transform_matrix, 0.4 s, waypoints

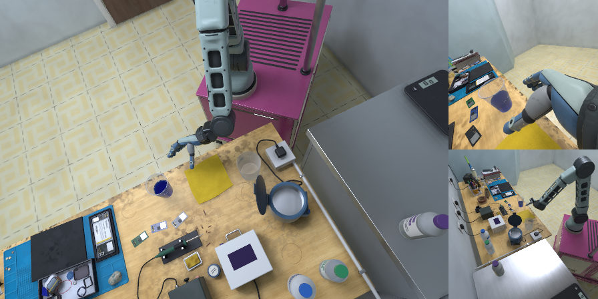R 776 -84 117, 81 -11 -57, -17 -98 -6, 81, tips 13 -9 103, 18 88 104, 3 89 105, -11 89 102, -24 86 87. Camera 994 288 959, -33 -26 -91, -35 93 -14
matrix: 0.556 -0.174 0.813 0.776 -0.150 -0.983 -0.107 -0.084 0.818 -0.062 -0.573 0.117; gripper: 0.081; thumb: 0.013 -0.009 0.103; index: 0.018 0.088 0.104; middle: 0.003 0.089 0.105; ring: -0.011 0.089 0.102; little: -0.024 0.086 0.087

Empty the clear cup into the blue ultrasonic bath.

matrix: 0.578 -0.299 0.760 0.800 -0.180 -0.954 -0.238 -0.110 0.796 0.001 -0.605 0.082; thumb: 0.013 -0.010 0.103; index: 0.018 0.089 0.104; ring: -0.011 0.090 0.102; little: -0.024 0.087 0.087
